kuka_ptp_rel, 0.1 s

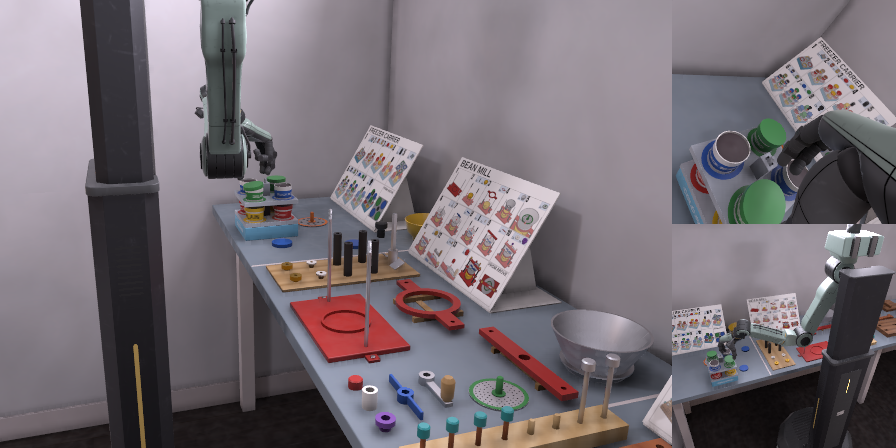R joints -84 17 96 -32 -91 47, 240 553 198, 4 -2 -100, 88 48 2, 72, tips 19 10 148, 31 102 150, 9 102 150, -13 48 80. Torso joints 786. Base. Camera -120 -1259 600, 31 91 -29, 95 -32 2

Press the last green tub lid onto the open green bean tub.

PTP_REL {A1 0.53, A2 -0.65, A3 1.08, A4 1.44, A5 1.42, A6 -4.34}
GRIP(72.8)
